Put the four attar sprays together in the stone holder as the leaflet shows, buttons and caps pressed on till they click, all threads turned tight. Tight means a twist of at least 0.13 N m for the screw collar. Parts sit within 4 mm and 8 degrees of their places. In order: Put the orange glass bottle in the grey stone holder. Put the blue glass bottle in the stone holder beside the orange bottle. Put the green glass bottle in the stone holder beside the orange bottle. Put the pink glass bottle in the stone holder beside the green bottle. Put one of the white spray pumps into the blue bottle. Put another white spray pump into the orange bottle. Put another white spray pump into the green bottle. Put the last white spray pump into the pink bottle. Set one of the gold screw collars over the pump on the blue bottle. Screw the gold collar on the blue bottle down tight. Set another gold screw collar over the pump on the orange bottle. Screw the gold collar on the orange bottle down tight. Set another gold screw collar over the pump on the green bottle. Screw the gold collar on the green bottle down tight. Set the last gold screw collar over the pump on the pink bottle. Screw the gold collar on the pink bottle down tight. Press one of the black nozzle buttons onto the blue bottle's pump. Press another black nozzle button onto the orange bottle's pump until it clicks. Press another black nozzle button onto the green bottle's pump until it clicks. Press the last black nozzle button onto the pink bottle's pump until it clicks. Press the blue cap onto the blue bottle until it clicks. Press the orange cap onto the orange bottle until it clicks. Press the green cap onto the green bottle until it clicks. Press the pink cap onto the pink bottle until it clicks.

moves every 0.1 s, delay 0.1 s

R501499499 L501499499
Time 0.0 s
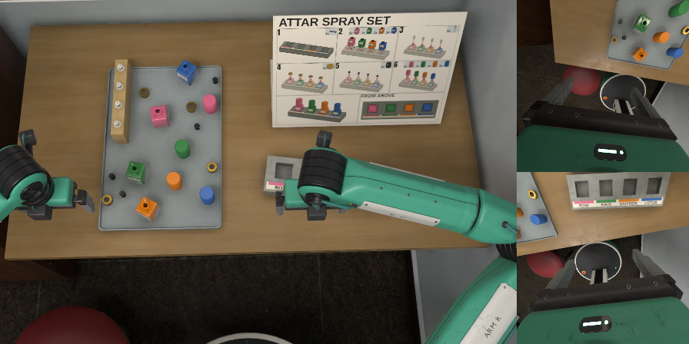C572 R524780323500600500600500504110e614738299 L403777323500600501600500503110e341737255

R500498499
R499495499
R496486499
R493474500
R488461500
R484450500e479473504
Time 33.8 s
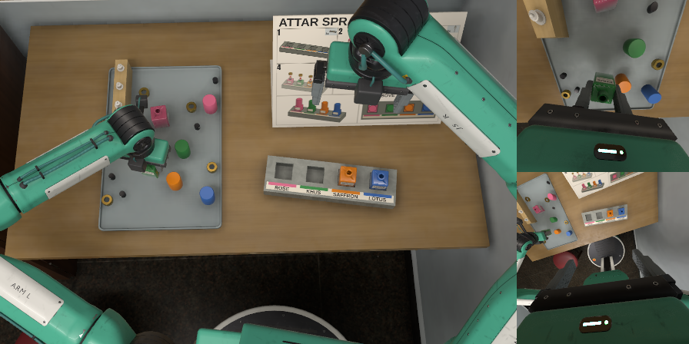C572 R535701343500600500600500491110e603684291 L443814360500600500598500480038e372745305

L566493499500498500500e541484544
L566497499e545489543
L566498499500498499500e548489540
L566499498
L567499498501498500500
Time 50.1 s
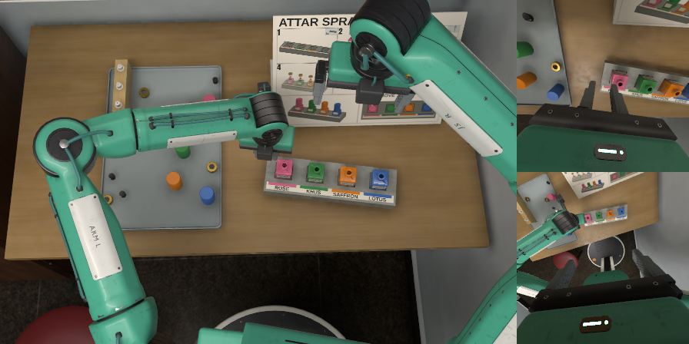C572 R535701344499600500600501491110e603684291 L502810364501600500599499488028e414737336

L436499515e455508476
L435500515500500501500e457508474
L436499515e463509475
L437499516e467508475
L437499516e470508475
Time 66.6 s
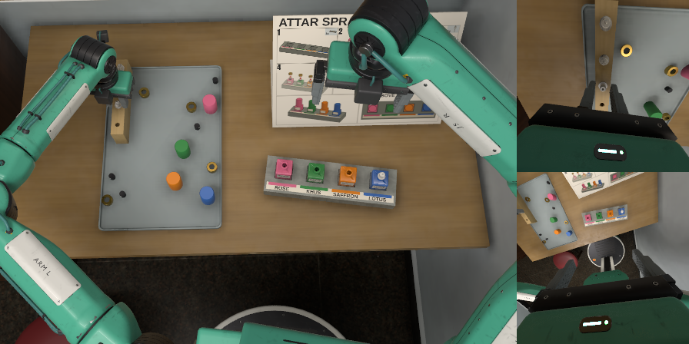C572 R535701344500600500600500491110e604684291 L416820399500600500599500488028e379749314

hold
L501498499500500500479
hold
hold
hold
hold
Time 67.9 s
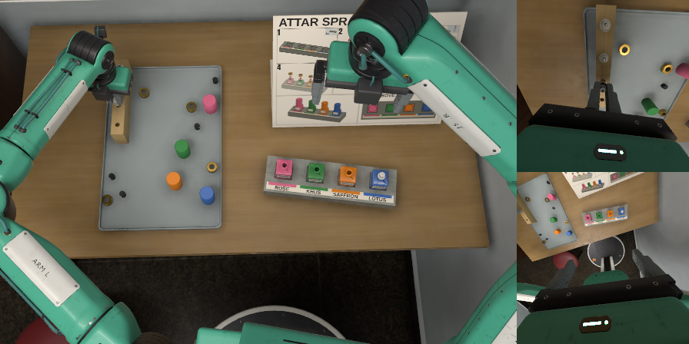C572 R535701344500600500600500491110e604684291 L415813400500600500599500488011e379747314

L510471496
L518482494
L531492490
L542496486e510494509
L553498483e513492511
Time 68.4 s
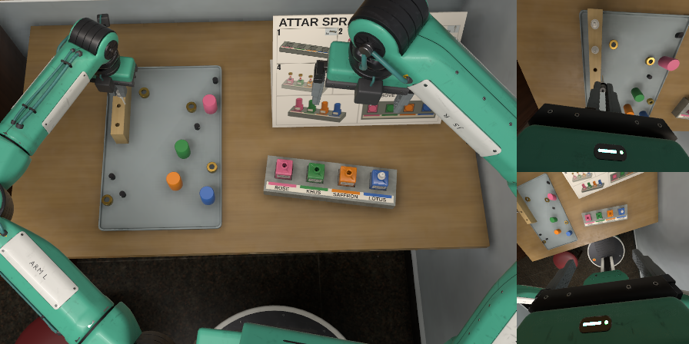C572 R535701344500600500600500491110e604684291 L423801397500600500599500488011e380742314

L560498481e517492514
L563499480e520494517
L563499479500500500500e523494519
L564499479e527494521
L564499479e530492521
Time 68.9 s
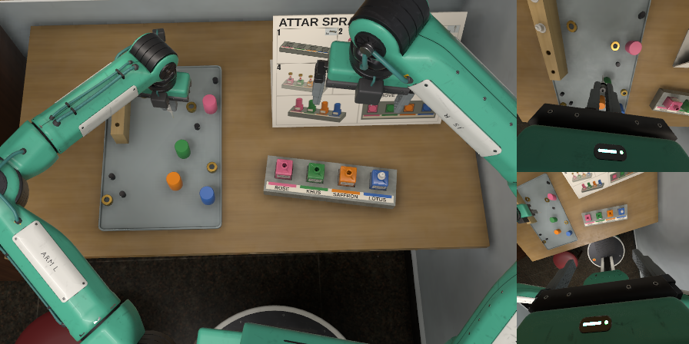C572 R535701343500600500600500491110e604684291 L453800388500600500599500488011e389738321

L564499479e533492521
L564498480e537491521
L564499480
L563499480
L563499479e545495519
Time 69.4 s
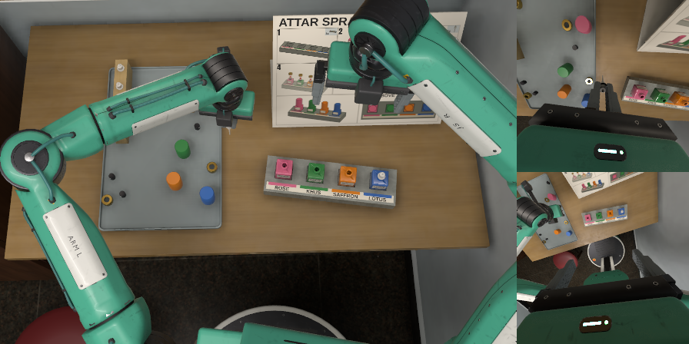C572 R535701343500600500600500491110e603684291 L487800377500600500599500488011e407733331

L563499479e549494517
L563499480e551495515
L563499480e552497513
L563498480e554499511
L562499480e555501508
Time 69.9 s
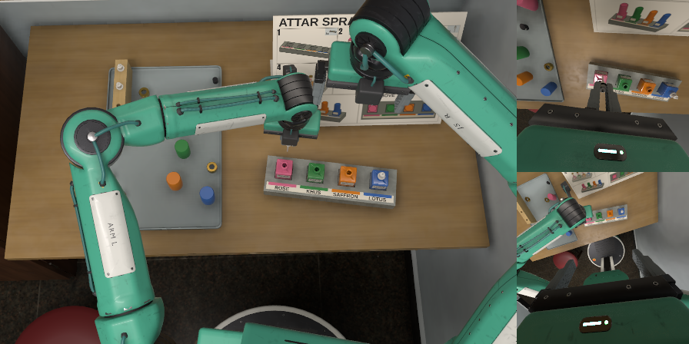C572 R535701343500600500600500491110e603684291 L520801367500600500599500488011e433730340

L557500481e551501504
L551500482
L540499486
L528499490
L515502495
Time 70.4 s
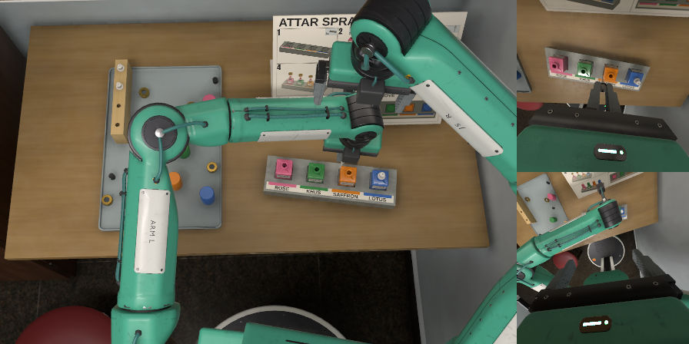C572 R536701343499600500600501491110e603684291 L549801358500600499599500488011e458730342

L506504497
L501505499
L500504499
hold
hold
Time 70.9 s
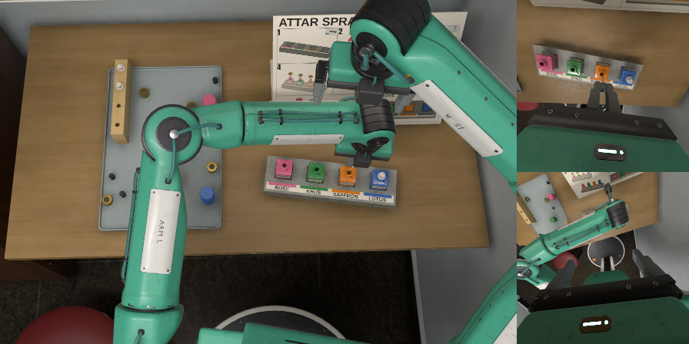C572 R535701343499600500600501491110e603684291 L553803357500600500599500488011e463732342

hold
hold
L499500499
L497500499
hold
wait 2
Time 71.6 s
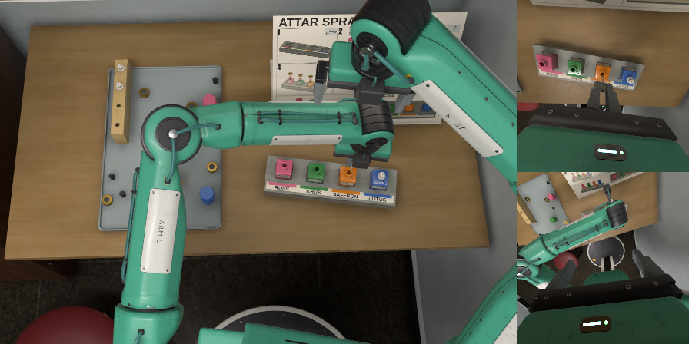C572 R536701343499600500600501491110e604684291 L553803356500600500599500488011e462732342

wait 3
L499504499
L499509499
L498515499e501507502
L499519499e502508502
L500521499
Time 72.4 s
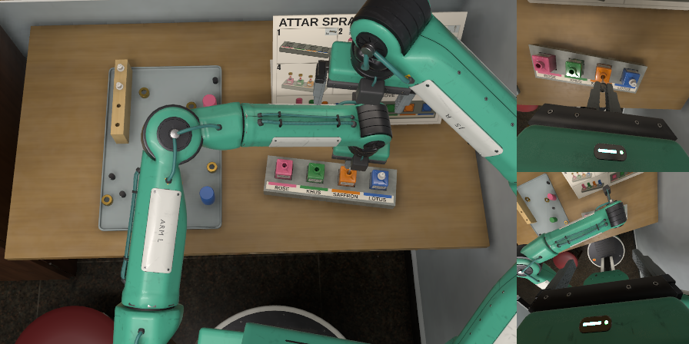C572 R536701343499600500600501491110e604684291 L552808356500600500599500488011e462733343

L500520499
L499515499
L499510499
L499508499
L500507499
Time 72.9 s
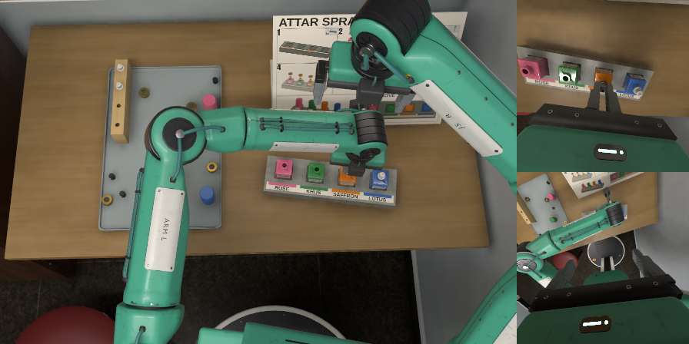C572 R535701343499600500600501491110e603684291 L552817357500600500599500488011e463738344

L500504499
hold
hold
L499499499501500500511
hold
L499500499500500500500
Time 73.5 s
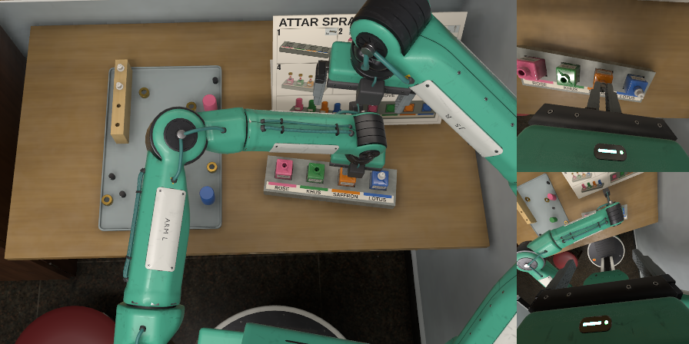C572 R535701343499600500600501491110e603684291 L552818356500600500599500488011e463739344

hold
hold
hold
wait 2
L500496499
L500491500
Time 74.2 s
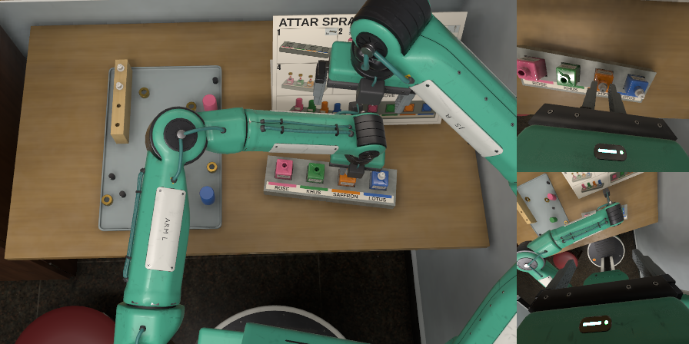C572 R536701343499600500600501491110e603684291 L552819356500600500599500488022e463739344

L499484500
L496479500e496490498
L489482503e490489498
L480488507500500500506
L467495512
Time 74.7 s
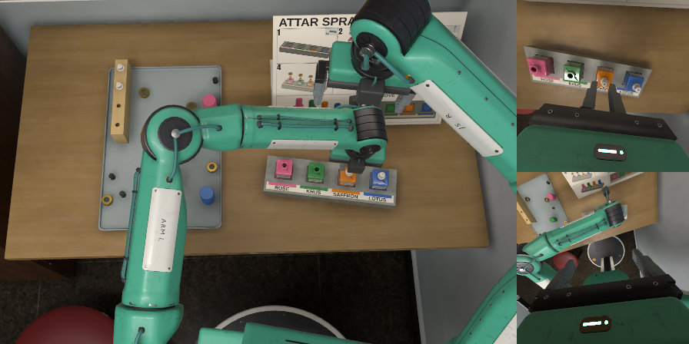C572 R536701343499600500600501491110e604684291 L551811357500600500599500488022e461735343

L457498516
L447499520e453502499
L441499522e450501496
L439499523e449502493
L438500523e451504491
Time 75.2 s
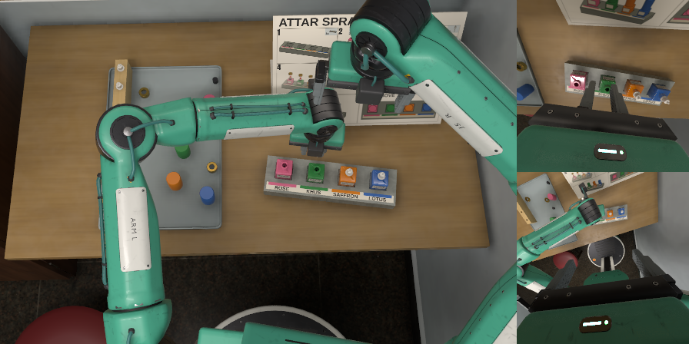C572 R535701343499600500600501491110e604684291 L524810368500600500599500488028e434735342

L439499523e453505489
L439499523e456506488
L439499523e460506487
L439499524e462505485
L439499524e465507485
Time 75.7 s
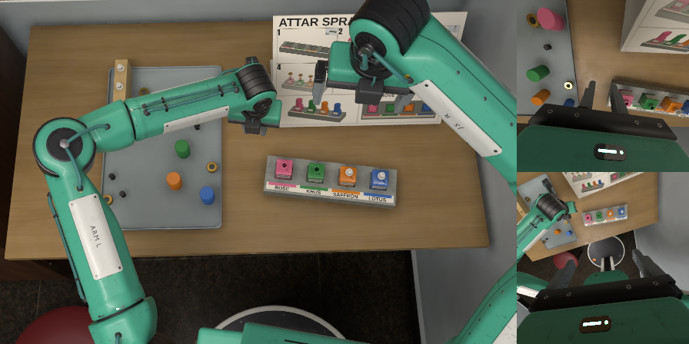C572 R535701343500600500600500491110e604684291 L492810381500600500599500488028e410737334

L439500523e468509485
L439500523e473507486
L440499523
L441498523
L440499523
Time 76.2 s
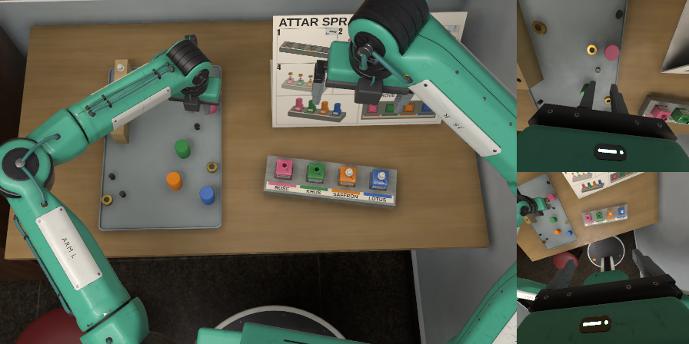C572 R535701344500600500600500491110e604684291 L462810393501600500599499488028e397740327

L440499523e486507491
L440499523e491506495
L443498522e494506497
L447498520e497506499
L457499516e500505502
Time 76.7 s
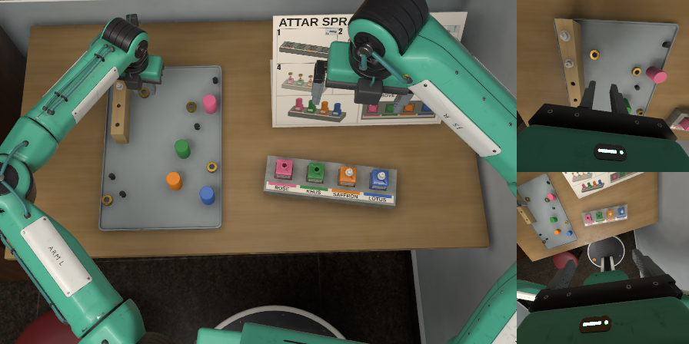C572 R535701343500600500600500491110e604684291 L430810405501600500599499488028e389744322

L468500512
L482501507
L491503503
L498504501
L500504500
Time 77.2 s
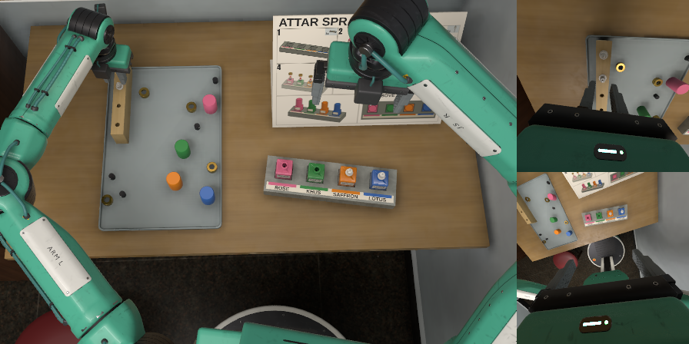C572 R535701343500600500600500491110e604684291 L415811411500600500599500488028e388746322

L501502499
L501500498500500500500
hold
L501498499
hold
hold
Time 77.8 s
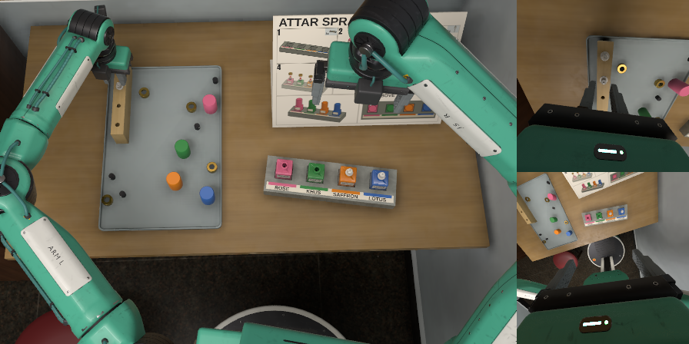C572 R535701343500600500600500491110e604684291 L415813412500600500599500488028e388747322

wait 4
L503498499
hold
hold
hold
L501505499
L501512499
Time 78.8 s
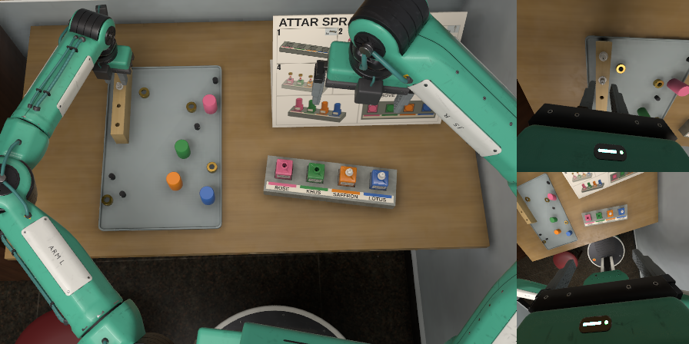C572 R535701343500600500600500491110e604684291 L415813412500600500599500488028e388747323

L501516499
L501514499
L501508499
hold
hold
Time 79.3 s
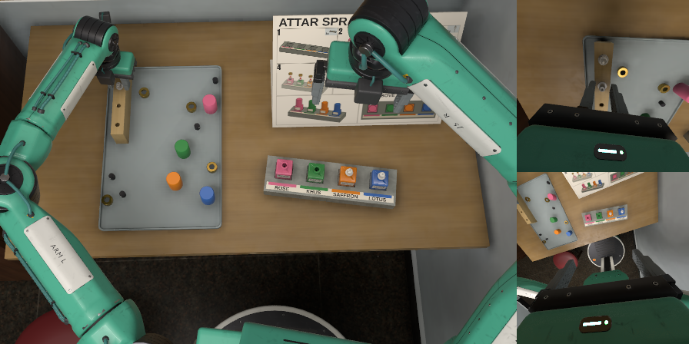C572 R535701344500600500600500491110e604684291 L415820412500600500599500488028e388750323

L501498498500500500479
hold
L501499499
hold
hold
hold
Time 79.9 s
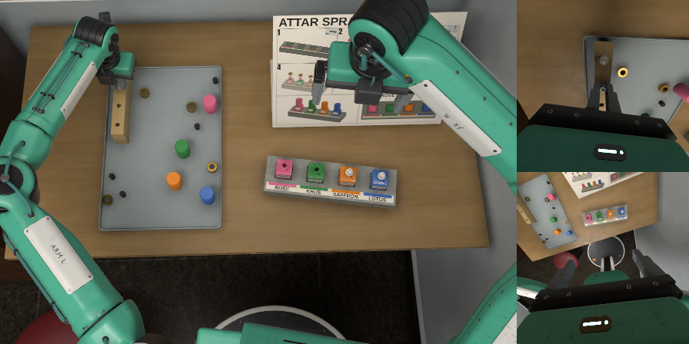C572 R535701343500600500600500491110e604684291 L416820412500600500599500488011e388750323

hold
L501496499
L501491499
L501480499e503491501
L501470499e504486501
L501463498
L503463498
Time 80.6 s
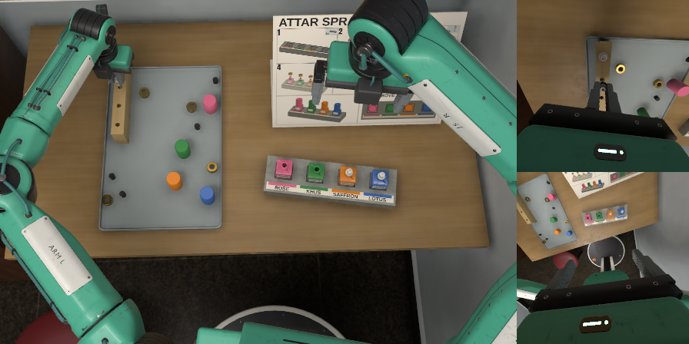C572 R535701343500600500600500491110e604684291 L416811412500600500599500488011e389746323

L509471495
L517482492
L529491486
L541496481e504492501
L551499476
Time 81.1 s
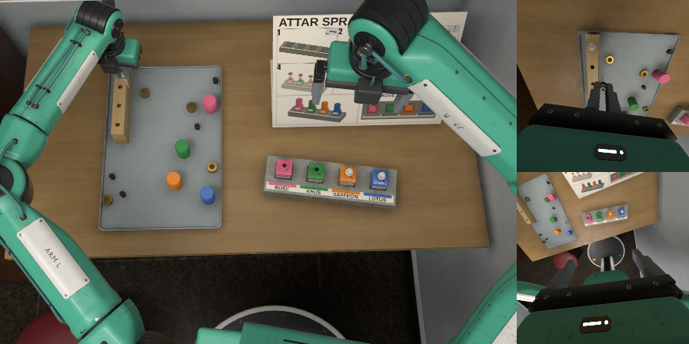C572 R535701344500600500600500491110e604684291 L425800408500600500599500488011e388742321

L557498474
L560499473
L561499472e517491511
L561499472
L562498472
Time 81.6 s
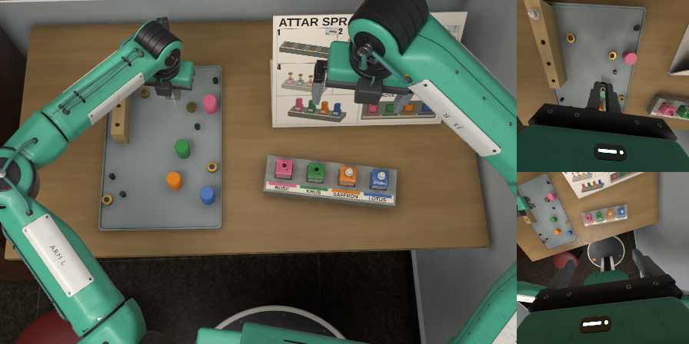C572 R535701344500600500600500491110e604684291 L455801394500600500599500488011e393737324

L561499472e526494516
L561499472e529492516
L561499472e532492516
L561499472e536494517
L561499472e540494517
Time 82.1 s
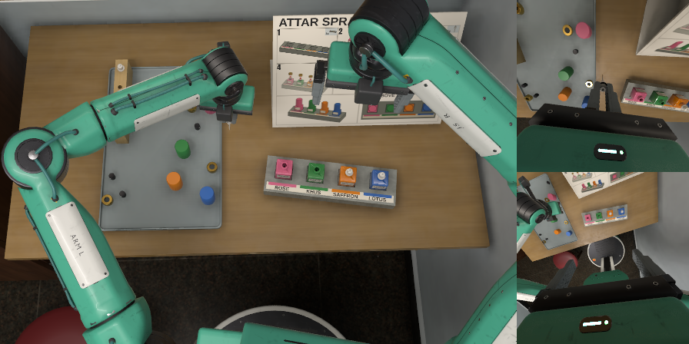C572 R535701343500600500600500491110e604684291 L487801380500600500599500488011e406733331

L560499472e542494516
L560499472e545494514
L559499473e547496513
L556499474e546498511
L549499477e542498508
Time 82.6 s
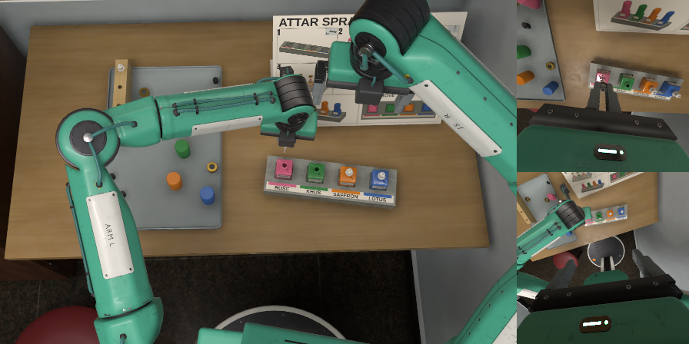C572 R535701343500600500600500491110e603684291 L521800364500600500599500488011e433728339

L538499482
L527499487
L515502492
L506505496
L501505498
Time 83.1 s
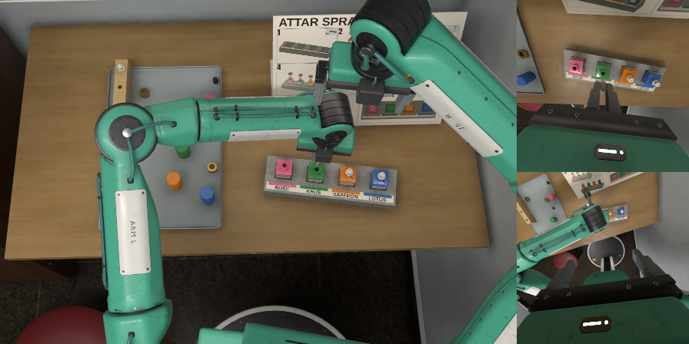C572 R536701343499600500600501491110e603684291 L534801358500600500599500488011e444728341

L500504499
L500502499
hold
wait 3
L499499499
L498500499
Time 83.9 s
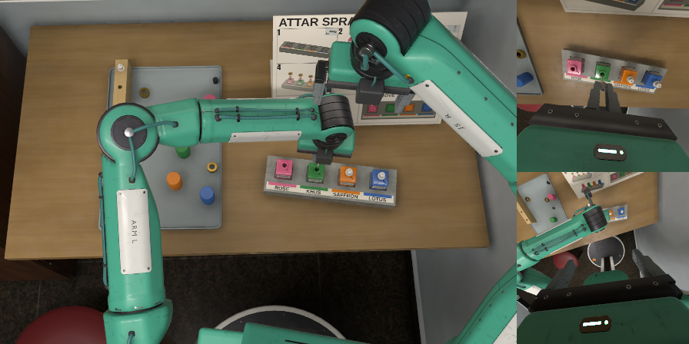C572 R535701343499600500600501491110e604684291 L534803358500600500599500488011e445729341

hold
hold
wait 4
L500503499501500499500
L500509498
L500516498500500499500
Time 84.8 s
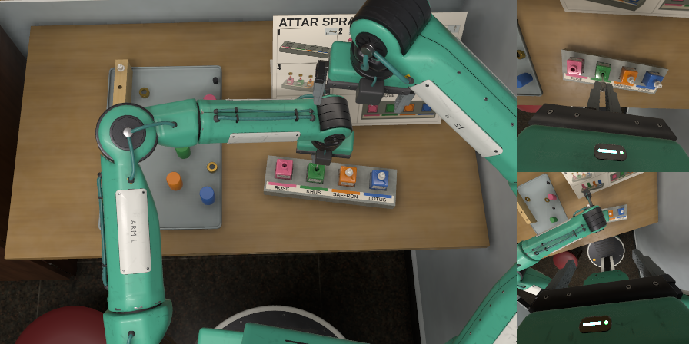C572 R535701343499600500600501491110e604684291 L534804358501600500599499488011e444729341

L500519499500500499500
L500520499e502509503
L499519499
L500516499
L500511499
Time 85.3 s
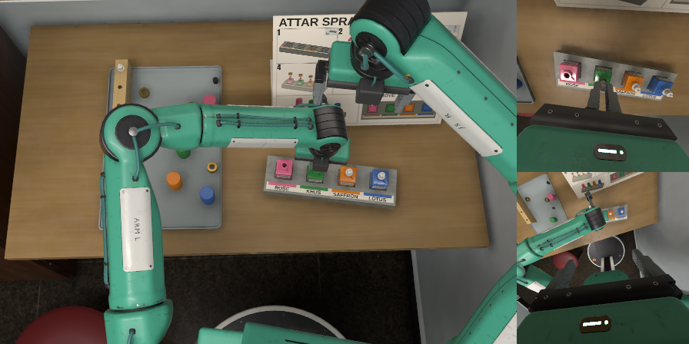C572 R535701343499600500600501491110e604684291 L534814358502600500599498488011e444734343

L500508499
L500506499
L500504499
hold
hold
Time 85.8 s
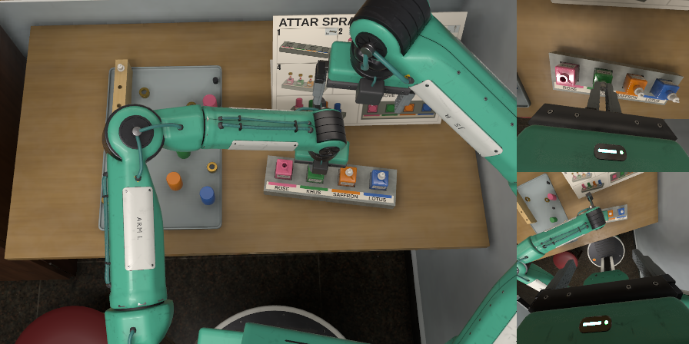C572 R535701343499600500600501491110e604684291 L534818358502600500599498488011e445737344

L499499499500500500511
hold
hold
L500499499
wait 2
L500497499
L500492499
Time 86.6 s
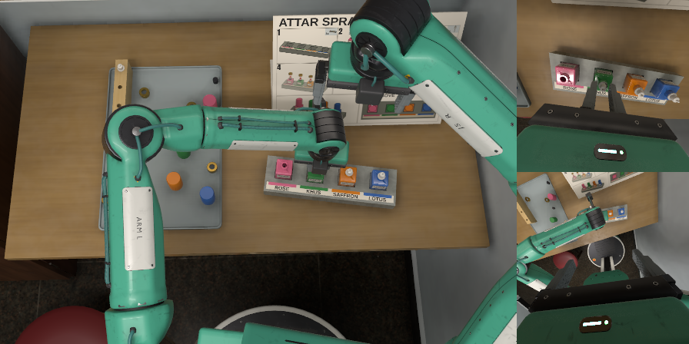C572 R535701343499600500600501491110e604684291 L534818358502600500599498488022e445737344

L499485500
L497480501
L490482504
L482488509500500500506e486495497
L469495516e476498496
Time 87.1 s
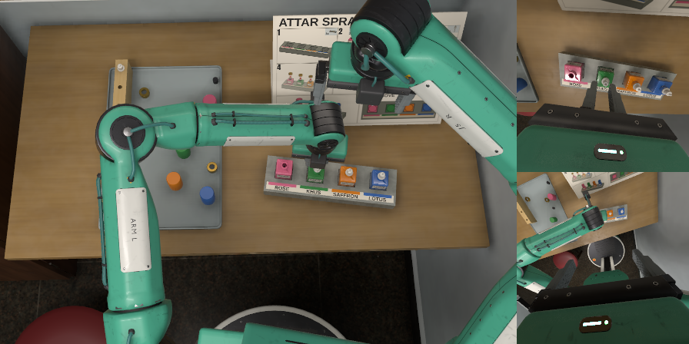C572 R536701343499600500600501491110e604684291 L531811360502600500599498488022e442734343

L459498521e467502495
L450499526e461507494
L444499529e460507492
L442500531500500501500e461507490
L442499531e464507489
